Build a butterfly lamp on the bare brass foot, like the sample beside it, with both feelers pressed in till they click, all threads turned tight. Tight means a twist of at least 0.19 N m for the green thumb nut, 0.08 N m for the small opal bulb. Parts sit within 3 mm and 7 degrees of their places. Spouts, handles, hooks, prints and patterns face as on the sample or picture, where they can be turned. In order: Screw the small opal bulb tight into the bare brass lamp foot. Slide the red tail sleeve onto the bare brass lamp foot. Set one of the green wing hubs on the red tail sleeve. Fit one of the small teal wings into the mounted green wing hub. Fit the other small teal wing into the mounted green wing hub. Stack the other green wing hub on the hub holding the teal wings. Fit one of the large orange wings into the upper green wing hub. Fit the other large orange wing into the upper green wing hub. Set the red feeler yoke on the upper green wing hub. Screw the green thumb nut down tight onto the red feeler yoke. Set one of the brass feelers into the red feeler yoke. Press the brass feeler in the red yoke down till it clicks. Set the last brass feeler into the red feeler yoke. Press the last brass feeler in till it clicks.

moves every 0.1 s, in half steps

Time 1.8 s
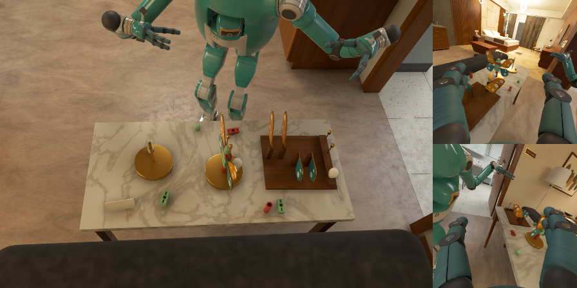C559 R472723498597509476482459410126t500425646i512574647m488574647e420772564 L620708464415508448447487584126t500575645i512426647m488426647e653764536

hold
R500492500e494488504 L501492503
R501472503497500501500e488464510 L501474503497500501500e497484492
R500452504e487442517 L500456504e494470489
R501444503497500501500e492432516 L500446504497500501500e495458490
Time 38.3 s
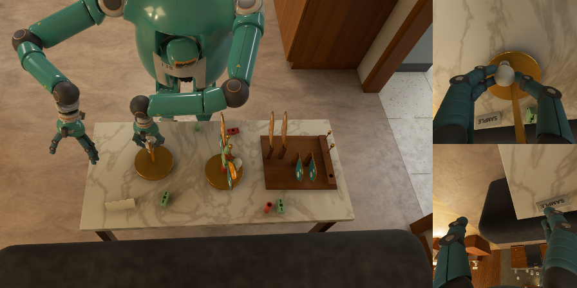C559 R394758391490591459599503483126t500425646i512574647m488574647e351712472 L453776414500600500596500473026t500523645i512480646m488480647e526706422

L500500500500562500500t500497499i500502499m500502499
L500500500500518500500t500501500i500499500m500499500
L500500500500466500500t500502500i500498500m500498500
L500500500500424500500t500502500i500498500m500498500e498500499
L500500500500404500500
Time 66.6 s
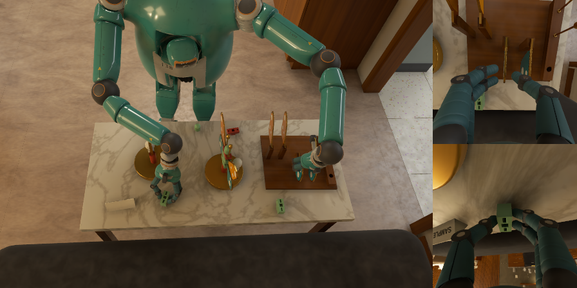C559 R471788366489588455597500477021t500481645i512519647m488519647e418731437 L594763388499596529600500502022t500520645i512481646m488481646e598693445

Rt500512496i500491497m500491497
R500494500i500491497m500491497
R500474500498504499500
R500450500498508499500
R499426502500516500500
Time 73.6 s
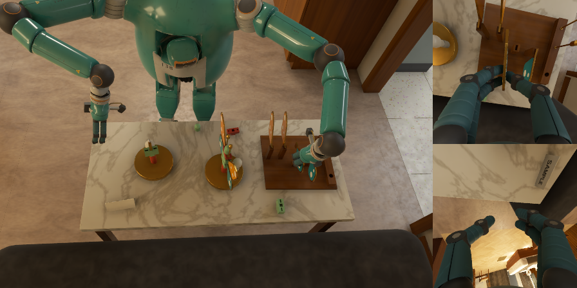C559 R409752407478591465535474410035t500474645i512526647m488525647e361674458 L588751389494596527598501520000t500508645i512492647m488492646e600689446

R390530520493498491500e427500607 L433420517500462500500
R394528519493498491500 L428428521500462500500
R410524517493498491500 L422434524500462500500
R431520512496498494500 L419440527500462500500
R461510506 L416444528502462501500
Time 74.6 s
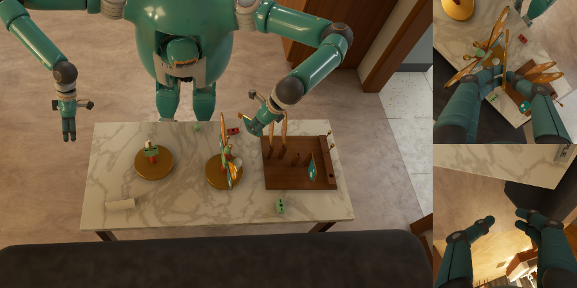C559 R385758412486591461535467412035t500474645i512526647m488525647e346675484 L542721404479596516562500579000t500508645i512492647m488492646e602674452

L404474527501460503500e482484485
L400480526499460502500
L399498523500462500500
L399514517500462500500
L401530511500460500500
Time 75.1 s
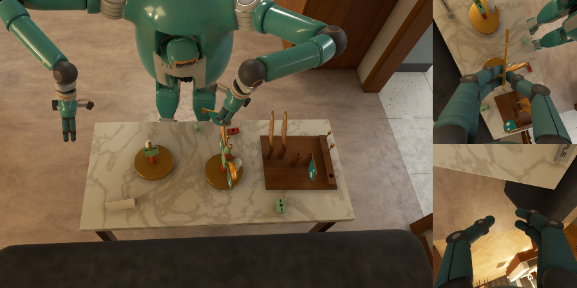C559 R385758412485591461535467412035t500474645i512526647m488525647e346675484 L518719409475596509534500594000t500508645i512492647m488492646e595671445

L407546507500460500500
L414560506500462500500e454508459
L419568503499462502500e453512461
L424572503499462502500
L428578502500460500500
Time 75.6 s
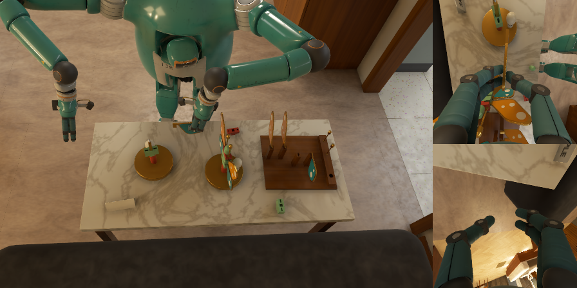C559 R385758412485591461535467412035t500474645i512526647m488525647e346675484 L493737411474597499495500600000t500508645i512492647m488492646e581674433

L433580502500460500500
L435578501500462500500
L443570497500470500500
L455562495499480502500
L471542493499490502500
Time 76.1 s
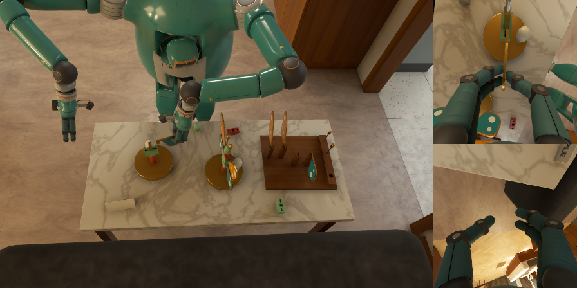C559 R385758412485591460535467412035t500474645i512526647m488525647e346675484 L478757410475597492469500595000t500508645i512492647m488492646e566684424

L484522496e481506493
L494508498e491498496
L498504499
hold
hold
hold
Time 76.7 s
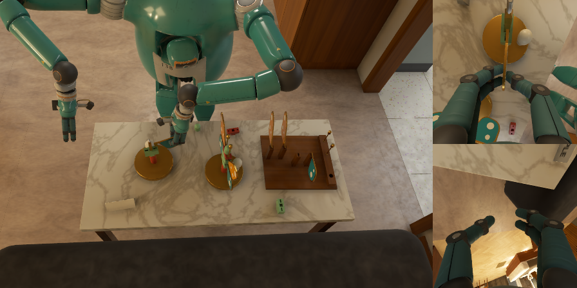C559 R385758412485591460535467412035t500474645i512526647m488525647e346675484 L476758410475597492469500595000t500508645i512492647m488492646e563685423

L497506497493500502500
L493514495486500503500
L494518498
L498516499
L499518502499498502500
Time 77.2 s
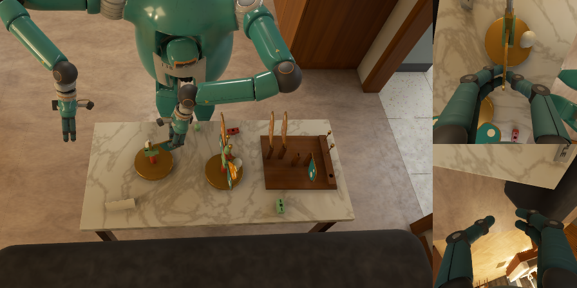C559 R385758412485591460535467412035t500474645i512526647m488525647e346675484 L475762409474595486469505595000t500508645i512492647m488492646e563687423

L499520504
L499522504500496500500
L499520504500494500500
L499514502
hold
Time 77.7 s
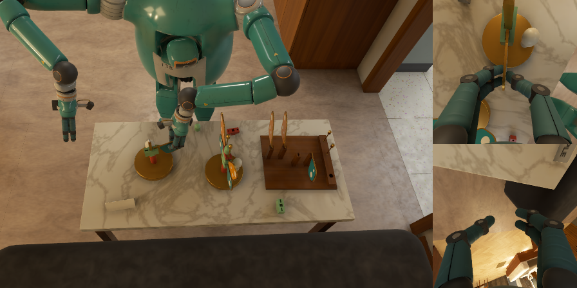C559 R385758412485591460535467412035t500474645i512526647m488525647e346675484 L475767410474595485465505594000t500508645i512492647m488492646e562690423

L500500500
hold
Lt500489495i500511495m500510496
L500498500t500496499i500504499m500503499
Lt500501500i500499500m500499500
Lt500502500i500498500m500498500
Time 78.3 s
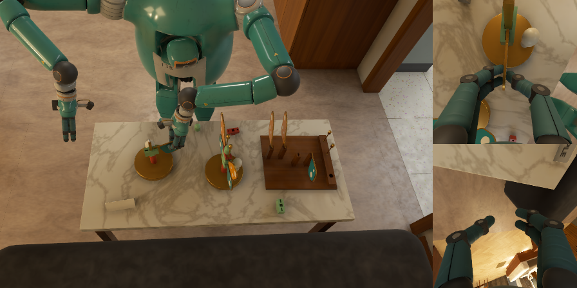C559 R385758412485591460535467412035t500474645i512526647m488525647e346675484 L475766410474595485465505594001t500509646i512491647m488491647e562690423

Lt500503499i500497499m500497499
L500498500t500504500i500496500m500496500
L502492501
L509470505t500508500i500492500m500493500
L518444509500498500500m500494500
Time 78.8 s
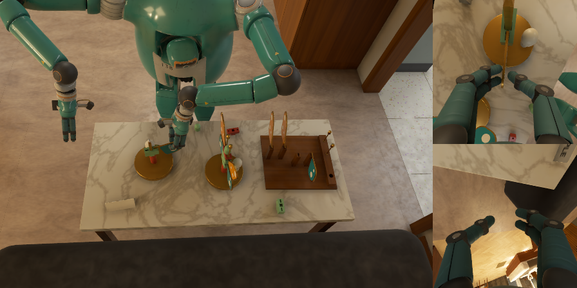C559 R385758412485591461535467412035t500474645i512526647m488525647e346675484 L476764410474595485465505594012t500515646i512486647m488486646e563689423

L539426509500494500500m500495500e542446520
L558418510500488500500e559440531
L572416508501484503500e572444542
L579424507501482503500
L585428503499482502500
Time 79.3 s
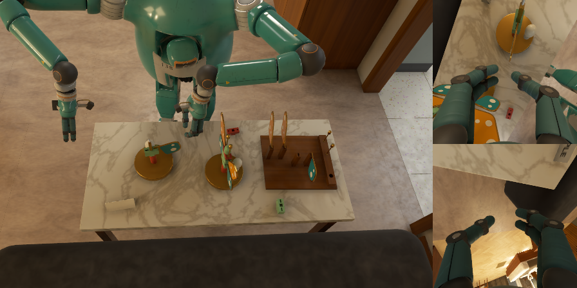C559 R385758412486591461535467412035t500474645i512526647m488525647e346675484 L492743412474595482455505589021t500520645i512481646m488481646e580675432

L589432502499482502500
L594442502501480503500
L600452502501478503500
L605468500499478502500
L609484495499478502500
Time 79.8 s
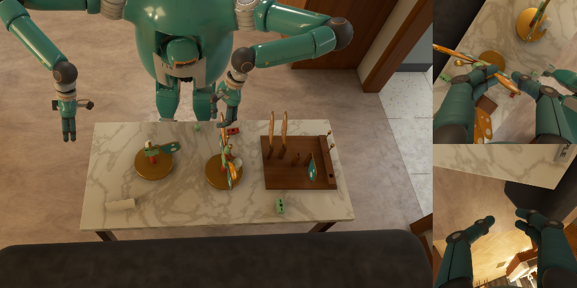C559 R385758412486591460535467412035t500474645i512526647m488525647e346675484 L518728412475594476439504579021t500520645i512481646m488481646e601668454

L609502490499476502500
L608516486499476502500
L607524483499474502500
L605528478499474502500
L604530476497472501500
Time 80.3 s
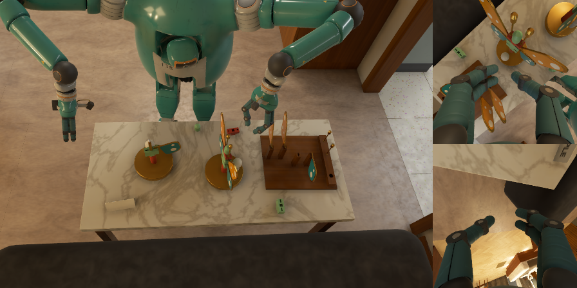C559 R385758412486591460535467412035t500474645i512526647m488525647e346675484 L547732408479593470422503563021t500520645i512481646m488481646e613669476

L604532474497472501500
L603532471497470503500
L601534470497470503500
L601534470497468501500
L601536470497468501500
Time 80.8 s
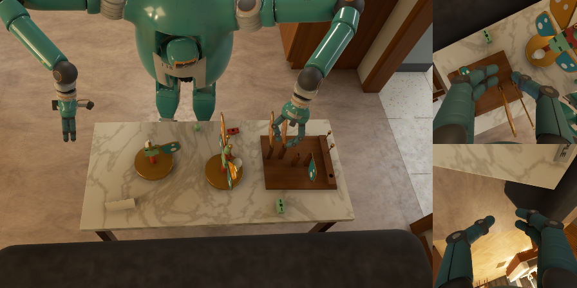C559 R385758412486591460535467412035t500474645i512526647m488525647e346675484 L574741400486592463408502539021t500520645i512481646m488481646e616670486

L599538470495468502500
L598540469495466502500
L596546468496464500500
L587552469496466500500
L564560478496472500500
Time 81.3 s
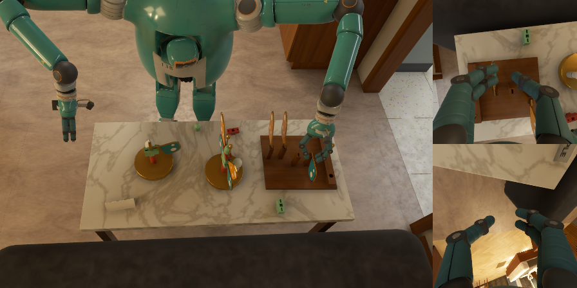C559 R385758412485591460535467412035t500474645i512526647m488525647e346675484 L600753391497590457400501508021t500520645i512481646m488481646e617673484

L544562487496478500500e497514475
L520546493498488499500
L505524498
L500512500
hold
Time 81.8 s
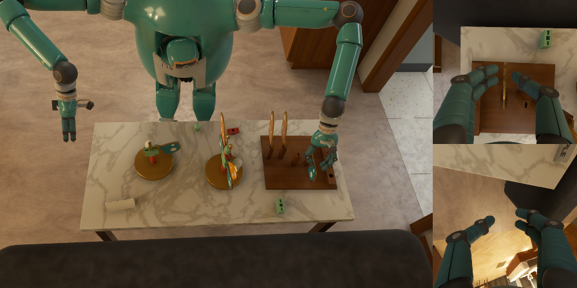C559 R385758412485591460535467412035t500474645i512526647m488525647e346675484 L606763389501590456400501498021t500520645i512481646m488481646e616675480

L500502500
hold
hold
hold
L499516502t500499500i500501500m500501500
L499534502t500494498i500505499m500505499
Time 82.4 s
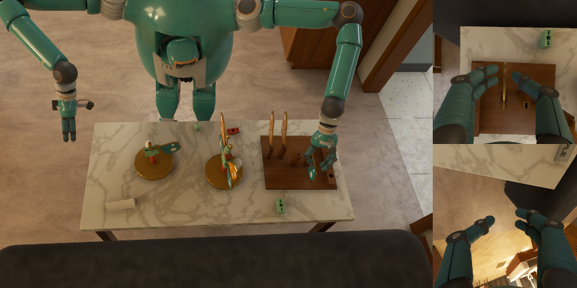C559 R385758412485591460535467412035t500474645i512526647m488525647e346675484 L606765390501590456400501498021t500520645i512481646m488481646e616676480

L499542502t500499500i500501500m500501500
L500536500t500494498i500505498m500505498
L500524500t500499501i500502500m500502500
L498512499t500498501i500503501m500503501
Lt500498501i500502501m500502501
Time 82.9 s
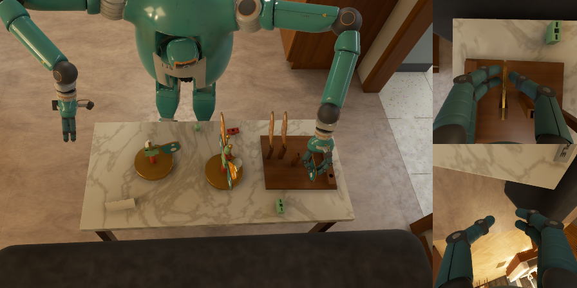C559 R385758412485591460535467412035t500474645i512526647m488525647e346675484 L606772390501590456400501498012t500515645i512485646m488486646e616678477

Lt500496501i500504501m500504501
Lt500496500i500505500m500505500
Lt500495500i500505500m500505500
Lt500495500i500506500m500506500
L500498500t500495500i500505500m500505500
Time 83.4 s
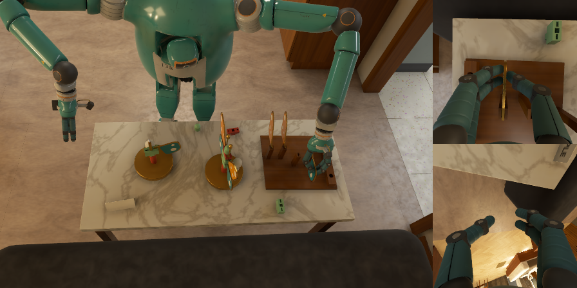C559 R385758412485591460535467412035t500474645i512526647m488525647e346675484 L606773390501590456400501498002t500510646i512491647m488491647e616679477

L500490500t500496498i500503498m500503498
L500482500t500490495i500508496m500508496
L500466500t500484491i500512494m500512494
L498450499t500484491i500513494m500513494
L490436498502506501500t500484492i500514494m500514494
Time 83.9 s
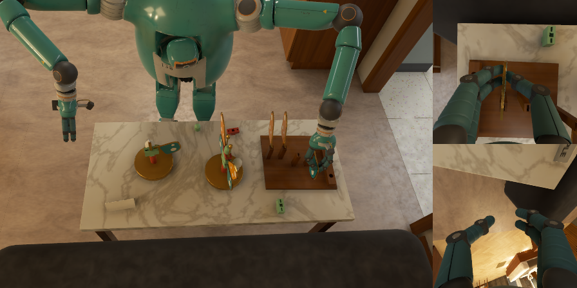C559 R385758412485591460535467412035t500474645i512526647m488525647e346675484 L606767390501590456400501498000t500508645i512492647m488492647e616676480

L475428497502512501500
L453426495500518500500
L431428491499522502500
L417432487499522502500
L411436485500522500500
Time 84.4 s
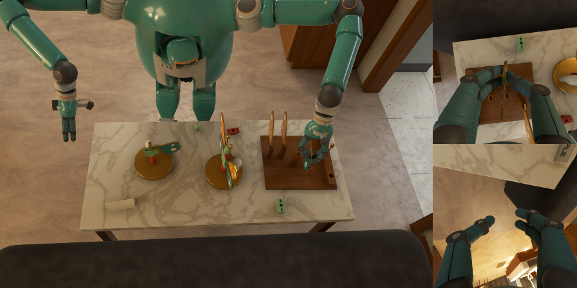C559 R385758412485591460535467412035t500474645i512526647m488525647e346675484 L592746388494590456401500514000t500508645i512492647m488492647e616672482

L410438485500522500500
L408440484500522500500e486492469
L406444483499522502500e488488459
L407444481499522502500
L405456481502522501500
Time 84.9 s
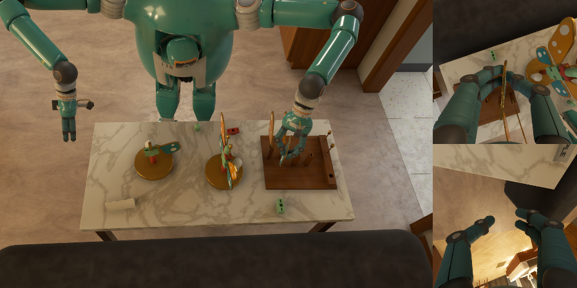C559 R385759412485591461535468412035t500474645i512526647m488525647e346675484 L567731384485590458406500534000t500508645i512492647m488492647e612670472

L403448480498520499500
L401456484500520500500
L399462485499522502500
L394470485499522502500e459488439
L393478489499520502500
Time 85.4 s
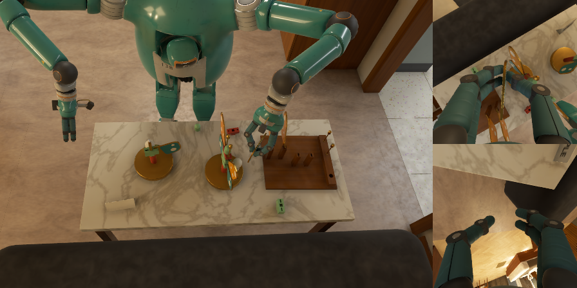C559 R385758412485591461535467412035t500474645i512526647m488525647e346675484 L539720379477589462415500552000t500508645i512492647m488492647e604668457

L391488493499520502500
L392494497499520502500
L392502502500520500500
L390508503498520499500
L391514505497518501500e438500448
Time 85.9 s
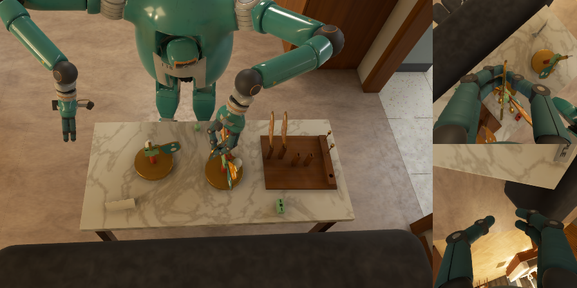C559 R385758412485591460535467412035t500474645i512526647m488525647e346675484 L510719379470589466426500567000t500508645i512492647m488492647e589669441

L392518508499518502500e435502452
L393522510499520502500e432506453
L393526510499520502500
L395530511500518500500
L394528513500518500500
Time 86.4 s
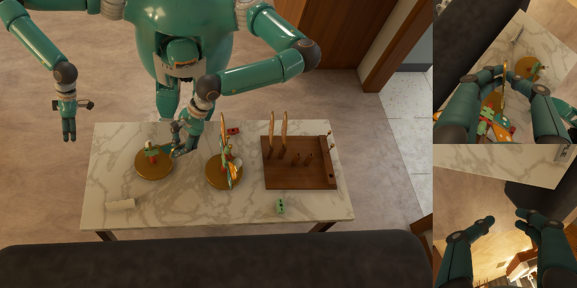C559 R385758412485591461535467412035t500474645i512526647m488525647e346675484 L484724382464589472437500578000t500508645i512492647m488492647e570671428

L395532516499518502500
L397534516499518502500e420520474
L399538517499518502500e416520479
L401540518499518502500e417524483
L404550521500518500500e418532486
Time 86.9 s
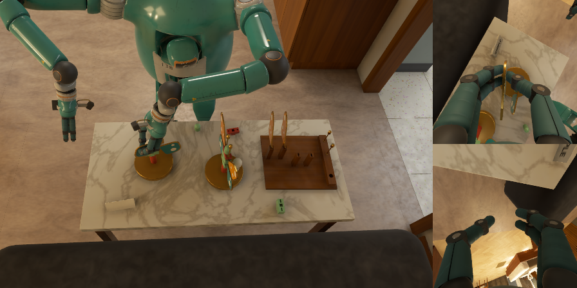C559 R385758412485591460535467412035t500474645i512526647m488525647e346675484 L453735387459589479453499588000t500508645i512492647m488493647e548677421

L408552522500518500500
L418562529499518502500
L437572531499516502500
L471572530499512502500
L501564524499508502500
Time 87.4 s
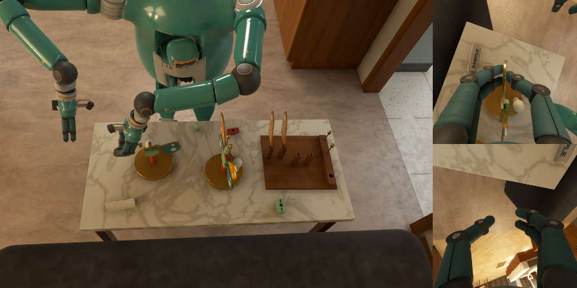C559 R385758412485591461535467412035t500474645i512526647m488525647e346675484 L434752394456589485467499594000t500508645i512492647m488493647e532688420

L514544514500504500500e511516498
L512524507
L506508502
L504504501
hold
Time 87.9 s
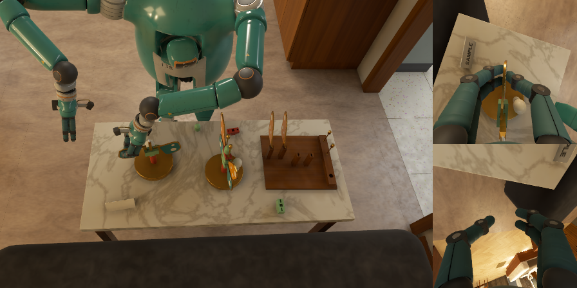C559 R385758412485591460535467412035t500474645i512526647m488525647e346675484 L437759397456589486469499595000t500508645i512492647m488493647e534691420

hold
hold
L501506503495500496500
L504510506490498494500
L502512507491498495500
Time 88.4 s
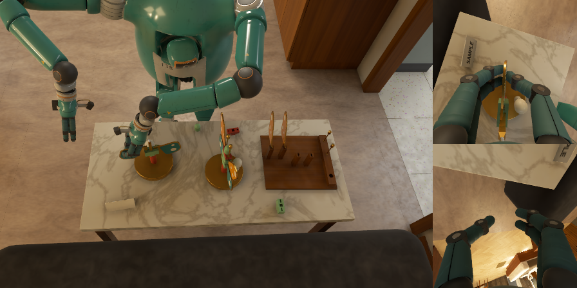C559 R385758412485591460535467412035t500474645i512526647m488525647e346675484 L437760397458589482468504595000t500508645i512492647m488493647e534690420

L501514503
L501518498500498500500
L501520496500496500500
L501522496500494500500
L501522496500494500500
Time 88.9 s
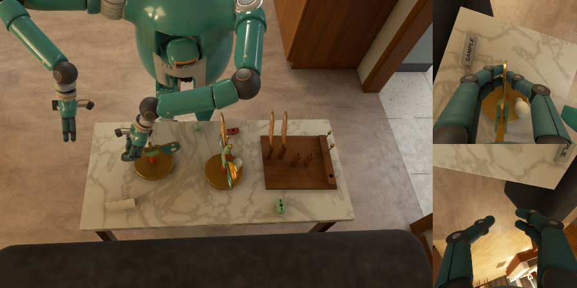C559 R385758412485591461535467412035t500474645i512526647m488525647e346675484 L438764397459589480466505594000t500508645i512492647m488493647e533692420

L501514498500496500500
hold
hold
Lt500488494i500510495m500510495
L500498500t500496499i500504499m500504499
Lt500501500i500499500m500499500
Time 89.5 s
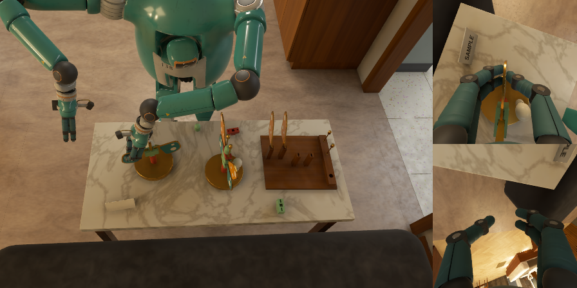C559 R385758412485591460535467412035t500474645i512526647m488525647e346675484 L438766397460589479464505593000t500509646i512492647m488492647e532693420

Lt500502500i500498500m500498500
L500498500t500503499i500497499m500497499
L502494501t500499500i500501500m500501500
L512472507t500503500i500496500m500496500
L525448512500498500500t500512500i500488500m500488500e530458499
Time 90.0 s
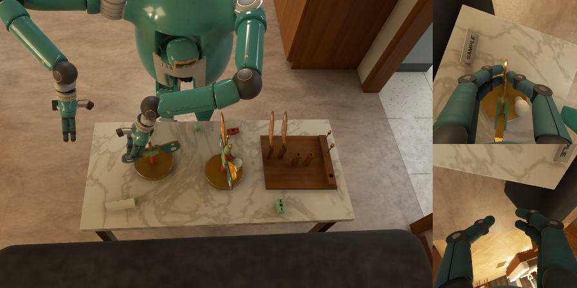C559 R385758412485591461535467412035t500474645i512526647m488525647e346675484 L440762397460589479464505593006t500512645i512488647m488489647e534692420

L541426505500488500500t500518500i500482500m500482500e542442501
L554416499502480501500e552438505
L565414486502476501500
L573422477500476500500i500497500
L585436475500476500500
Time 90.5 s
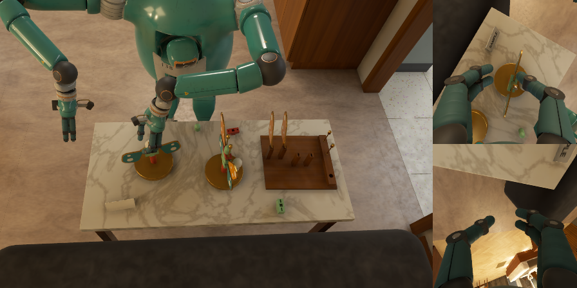C559 R385758412486591460535467412035t500474645i512526647m488525647e346675484 L454743395463589473449505586039t500529645i512472647m488472647e548677421

L593446476502474501500
L600460479502474501500e580470526
L602468479500476500500e580472533
L605476483500476500500e581480535
L607480483502476501500e579486539
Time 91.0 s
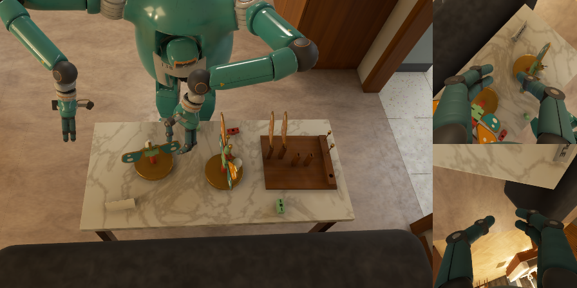C559 R385758412486591461535467412035t500474645i512526647m488525647e346675485 L484731389470589465428504570040t500529645i512472647m488472647e570669429

L609488484502476501500e576492542
L610486482500476500500
L610490482500476500500
L608492481500478500500
L608494481500478500500
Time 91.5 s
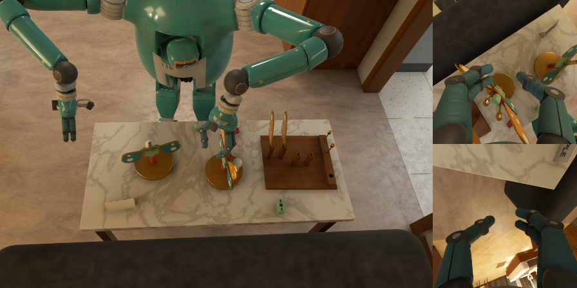C559 R385758412486591460535467412035t500474645i512526647m488525647e346675484 L513728384478588459415503553040t500529645i512472647m488472647e590669442

L607496479502478501500e551496552
L607502477502478501500
L608506475500478500500
L607518472500476500500
L601526470500478500500
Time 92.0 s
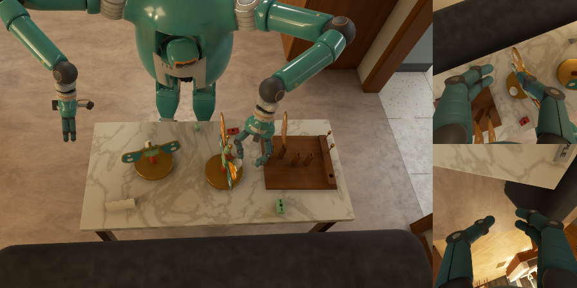C559 R385758412486591460535467412035t500474645i512526647m488525647e346675484 L542731377486589456406501534040t500529645i512472647m488472647e602670454

L596542468500478500500
L588556467500478500500e511512511
L579570468500478500500e504518500
L568578468498480499500
L558590471498480499500
